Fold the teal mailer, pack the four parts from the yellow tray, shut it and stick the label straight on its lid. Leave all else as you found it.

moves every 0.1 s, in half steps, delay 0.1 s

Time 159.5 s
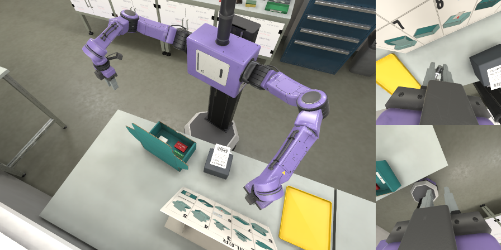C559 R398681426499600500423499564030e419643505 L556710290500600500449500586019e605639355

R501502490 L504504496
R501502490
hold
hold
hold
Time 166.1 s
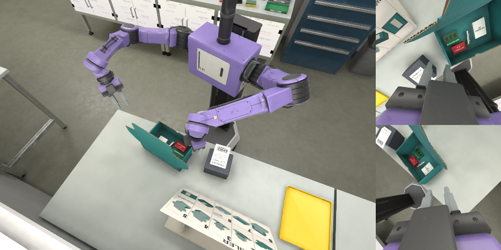C559 R419680386535586462415511448030e417654485 L501694338491600501473496596031e586624360

R506510442479454497500e513526431 L508462464497548503500
R496518441479456497500 L506460466499550504500
R487524443480460496500 L505460467499550504500
R480526450481466497500 L504460466499548504500
R482522460486474498500 L501464466499548504500
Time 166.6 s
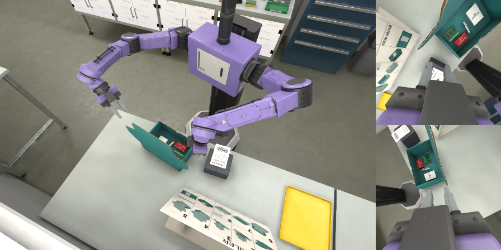C559 R419682375548580463434505425030e419658473 L503687331489599503504497600031e588626358

R486516471490482499500 L494468468499548504500e487520488
R491510484494490500500 L477480466499548504500
L460494467499548504500
L448506468499544504500
L444514472499538504500
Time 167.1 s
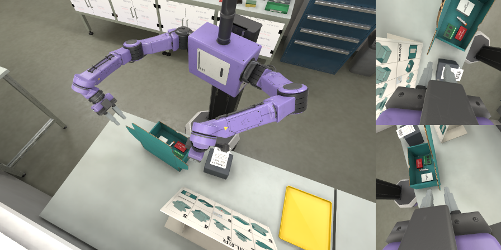C559 R417685370553577464444500417030e423660463 L499681324488599507540498592031e580631355

R500500500 L452514479499528504500
L465512485497520503500
L478506491497512503500
hold
hold
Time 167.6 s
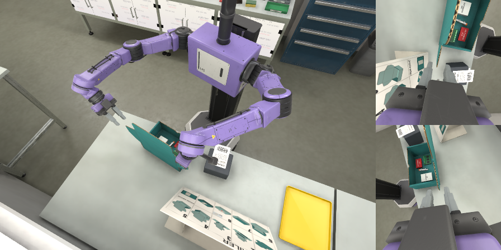C559 R417686370553577464444500417030e423660463 L491684320487599509556500583031e572634355

hold
hold
R508512494501500499500 L500516500501500499500
R516524488503500497500 L496532502504500498500
R526538483 L495548503
R529542480 L493552505
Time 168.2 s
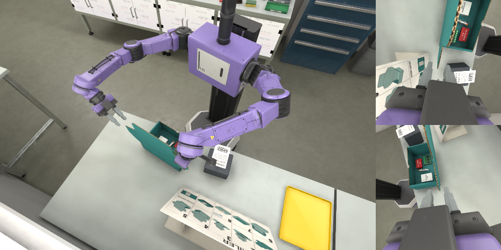C559 R418688369554577465444501417030e424661462 L491686320488599510556499583031e571635354

R525536484 L496546504501500499500
R518524489 L496532504
R510512495500500500500
L499508501
R503502500
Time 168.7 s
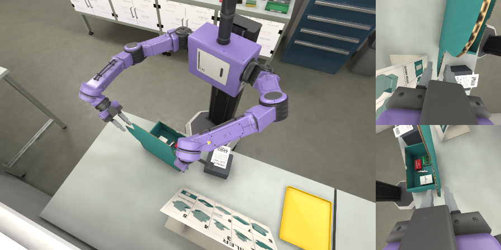C559 R422693366554576465444502417030e424663462 L490694321488599510556498583031e571637353

hold
R500500500500500500470 L500500500500500500470
R500500500
hold
hold
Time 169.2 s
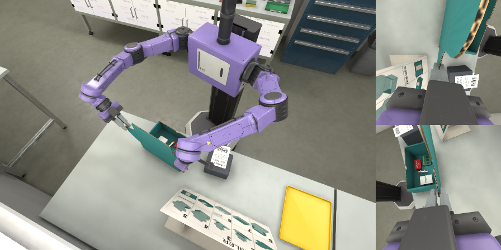C559 R422694366554576465444502417002e424663462 L490694321488599510556498583002e571637353

L501500501500498500500
R503500503500508500500 L502500504500492500500
R505500507500516500500 L505500507500484500500e514498499
R509500511500528500500 L506500514500472500500e521492500
R514500515500538500500e469506571 L508500518499462501500e527484503
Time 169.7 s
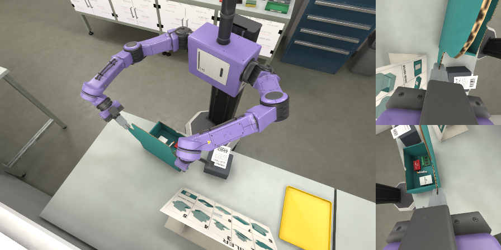C559 R423694367551577461438502422002e422663467 L490694321487599509549498587002e573636353

R517500517499544501500e471504578 L508500521499456501500e527480505
R518500519499546501500e475500577 L508500521500452500500e526480507
R519500517500548500500e480496571 L507500522500452500500
R519500514500548500500 L504500522500452500500
R521500513500548500500 L504500522500452500500
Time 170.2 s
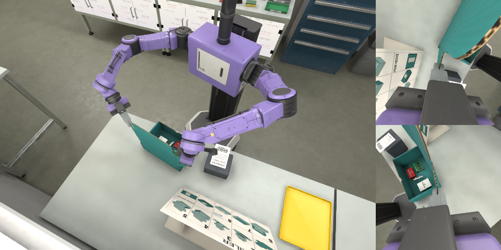C559 R426694370535577446416500446002e416663482 L492694326485599503520500598002e578632355

R522500511500546500500 L503500524500452500500
R523500510500546500500 L501500523500452500500
R523500510501546501500 L500500521500452500500
R525500508501546501500 L499500523500452500500
R524500506500546500500e502476510 L497500521500452500500
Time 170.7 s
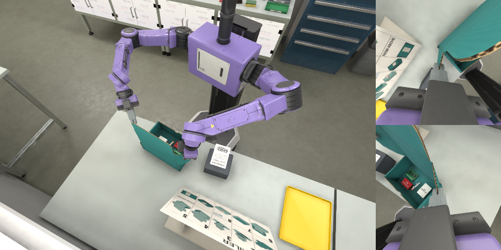C559 R430694372515576437403500476002e416659490 L492694330484599498486500599002e579626358

R524500503501548499500e503478500 L494500522500452500500
R524500503501548499500e504478493 L494500522501452499500
R524500500500548500500 L493500520500452500500e486476519
R524502500499546501500 L493500520499452501500e487476521
R526502501496546502500 L493502523497452503500e487474523
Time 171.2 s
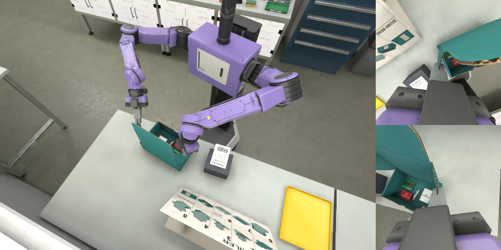C559 R435694372493576435401499510002e416654489 L491694334486599492453500588002e577621362

R527504503495546503500 L494504524495454506500e490470526
R529508504490544505500 L495506527492456509500e493466532
R529510507485542508500 L496508529487456512500e497462537
R530514508479540508500 L498512530484458515500e497460543
R530516511478538510500 L499514531483460517500e494456549
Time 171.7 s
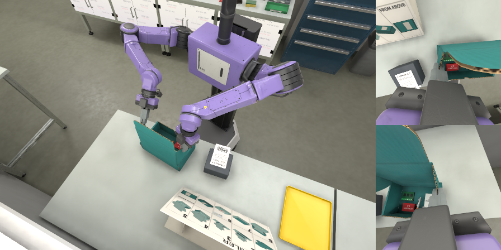C559 R441695373469569435409498541002e418650483 L489695339483597480428502569002e575614369

R529518512472536510500 L502518531480464522500
R531522514470532513500 L503522532479468524500
R528526517465526515500 L506526532473474527500
R527530518463520518500 L509530532470480527500
R524534521461512519500 L512532529466488529500e432450640
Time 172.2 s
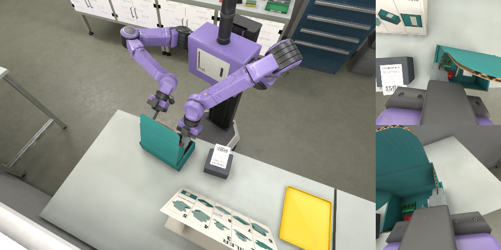C559 R446700376449550430420501560002e420652475 L490700345474587459414499552002e571603384

R521536521463508521500 L514534526468492527500e412464660
R518534519467504519500 L517534523472496523500e420484629
R515530516473502519500 L517532520476498518500e450498563
R510520509481500512500 L512524513484500512500e479504511
Le496504489
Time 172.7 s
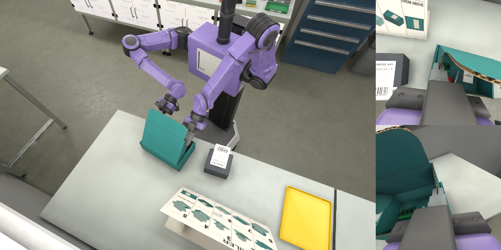C559 R449706380442527423421505561002e420661470 L492705350463572441413496549002e559599404

hold
L500504503501500501500
hold
hold
R500500500
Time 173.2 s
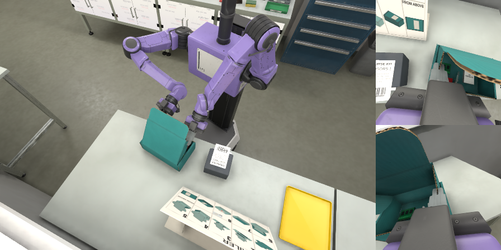C559 R450707380442524423421505561002e420662470 L493706350462570440413495550002e559600403

hold
L500500500500500500500
hold
hold
hold
L500500500500500500500
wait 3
L500500500500500500515
L500500500500500500514
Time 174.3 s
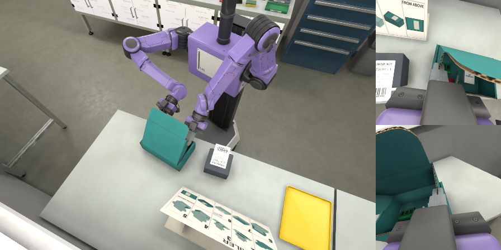C559 R450707380442524423421505561002e420662470 L493706350462570440414496550003e559600403

hold
hold
L501496501
L509484514501500501500e524490506
L524470521504498501500e551484505
L547456510506500500500e592480483
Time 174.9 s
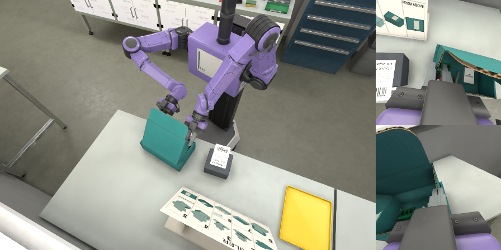C559 R450707380442525423421506561002e420661470 L493705351462570440414496550016e562598404

L570450487505500497500e646494432
L571442472512500492500e683524384
L556434467523502483500e681550372
L533428475534502474484e643566384
L509422487541504469500e588568401
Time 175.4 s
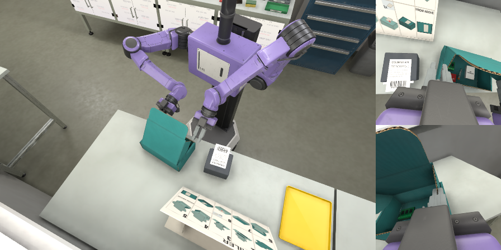C559 R450707380442525423421505561002e420661470 L505693348465576446413495549014e593602386

L490420496543506469500e536562414
L480418501546506469500e497550428
L464428511545506470500e453530448
L438442528544506472500e407510469
L409462548539506474500e370498489
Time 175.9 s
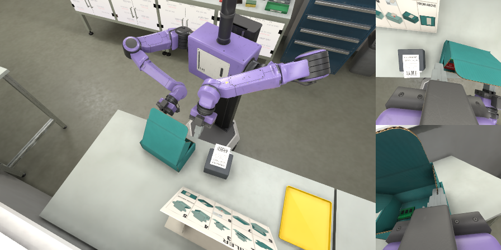C559 R450707380441525423421505562002e420661470 L502678347482594472414499551000e592611372

L386478562535506475500e349498502
L374490573533504478500e338504520
L370498577530504481500
L383504575523504486500
L405508565
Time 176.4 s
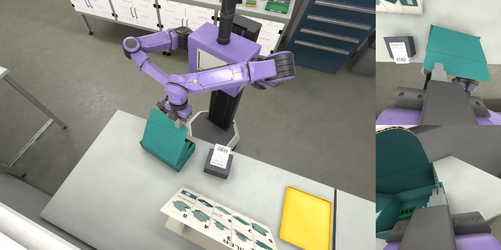C559 R450707380441525423421505561002e420661470 L479674360498600496416500554000e561612376

L438514552
L471520539
L498524530
L510526525
L513530522
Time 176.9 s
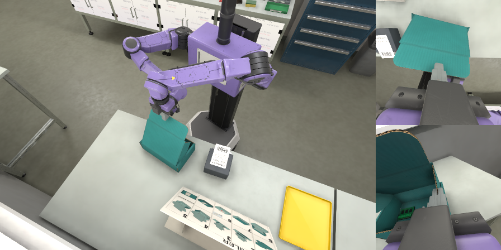C559 R450707380441524423421505561002e420662470 L470677369500600500416500555000e553613379

L514534520
L512538519e509502490
L512542516
L509544514
L508546509
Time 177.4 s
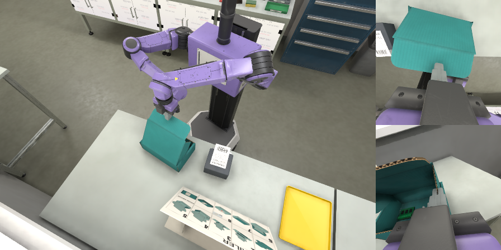C559 R450707380441524423421505561002e420662470 L472684373500600499416500555000e555613378

L505542507
L503536503
L500530500
L500524497
L500524497
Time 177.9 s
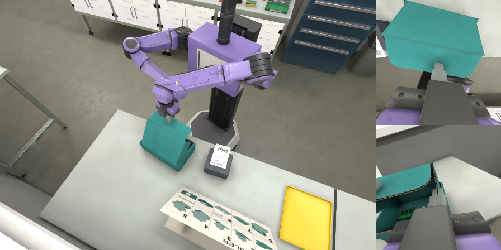C559 R450707380441525423421505561002e420662470 L473690374500600499416500555000e554614377

L500522497
L500518497
L500514497
L501506499
L503496503
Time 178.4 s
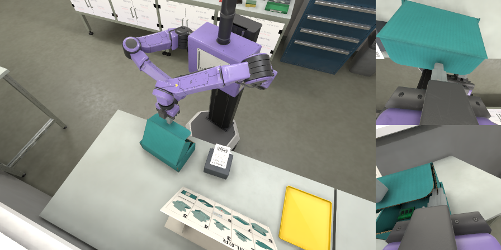C559 R450707380441525423421505561002e420662470 L472693373499600499416500555000e553615377

L504486504
L504480504
L503480503
hold
hold
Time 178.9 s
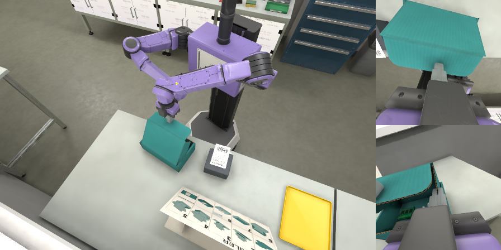C559 R450707380441525423421505561002e420661470 L473690374500600499416500555000e554614378

hold
hold
R500500500500500500515
R500500500500500500514
hold
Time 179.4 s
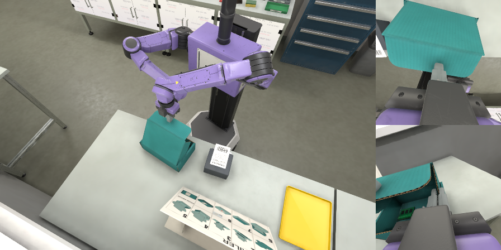C559 R450707380441525423421505561016e420661470 L473689374500600499416500555000e554614378

hold
R506496511
R517492529
R505488542508498494500
R472490547520498486500
R436494545533496478500
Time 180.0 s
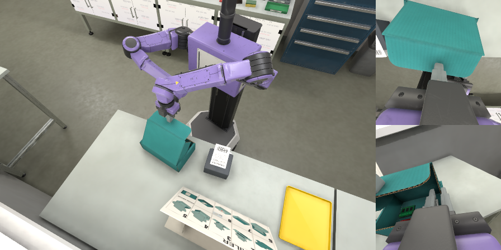C559 R451706384442527423421505561016e419660475 L473689374500600500416500555000e554614377

R417498539539494474500
R422498525539490471500
R437498508539488468500
R453496490539488468500
R463496478538486467500e505476518
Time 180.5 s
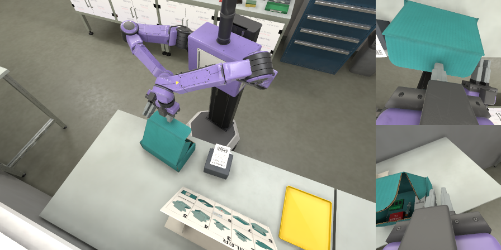C559 R436705390454557432419504558016e417651495 L473689374500600499416500555000e554614377

R469496472536484468500e504482501 L501502501
R471496469535482467500 L502506504
R470496468532480467500 L505510507
R468496464529478464500 L508516512
R465498464526474464540 L511522515e505502494
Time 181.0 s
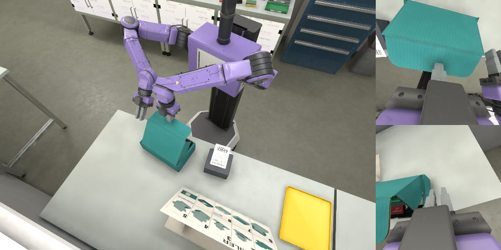C559 R429705384476580445414509550016e417648493 L473690375500600499416500554000e555613378

R464500463522472463540 L511526518
R464498460518470462540 L512528519
R464500460513468461524 L512528519
R466498457506466463500 L511528518
R475498453499466462500e505546437 L511528518
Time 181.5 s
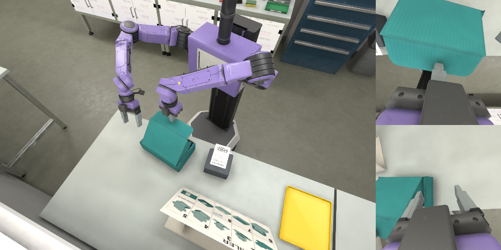C559 R422705377508590456410525535080e418651483 L476695378500600499416500554000e556613377

R487498448492466464500e507554434 L509528514
R501500445487466464500e513552431 L508526512
R511502443482466466500e518554428 L508522509
R516502440480468466500 L505516507
R529504437477468466500 L503510505
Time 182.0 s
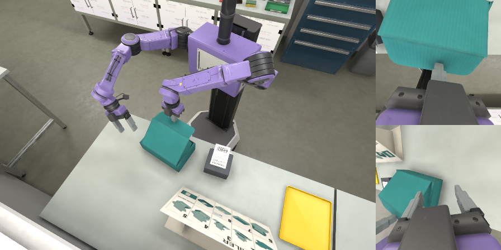C559 R420705366541581457414549511080e421662469 L477700381500600499416500554000e555613377

R549506436475470467500
R574514437474472472500 L501504501
R601522440476476476500
R611532454478482483500
R603540471483486493500
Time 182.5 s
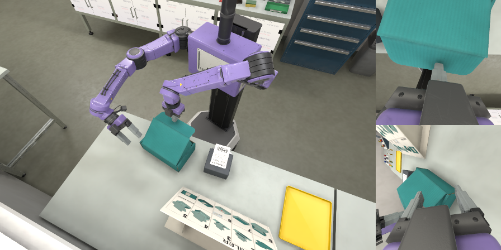C559 R431707355563564457425565487080e427669457 L478701381500600499416500554000e555613377

R583540485487490499500
R565538490490492502500e499526507
R545530497490492505500e498524509
R530518505489492506500
R518508510489492506500
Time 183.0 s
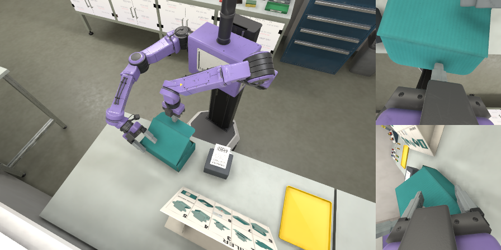C559 R448714350568559456428565475080e428675456 L478701381500600499416500555000e555614377

hold
hold
hold
hold
L495492512504500498500
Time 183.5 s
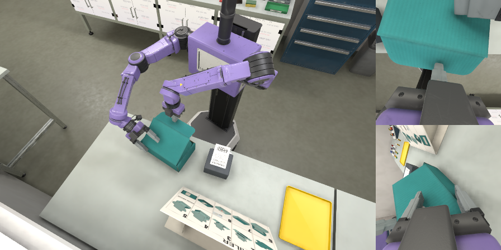C559 R450715352568558456427561469080e427676459 L478701381500600500416500555000e555614377

L492484525507500495500
L488472540514500491500
L490468553519500488500
L501476557525500484500
L512490550526500483500
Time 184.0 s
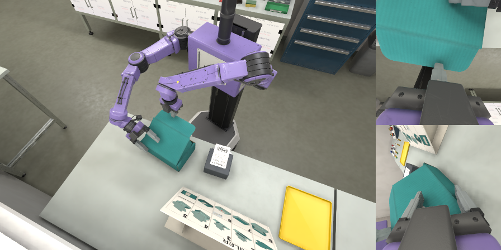C559 R450715352568558456427561469080e427676459 L476697389506599509416500554000e552614378

L512508532525500484500e485526478
L505522512519500488500
L497534495512500492500
L491542486505500497500
L491550484496500504500
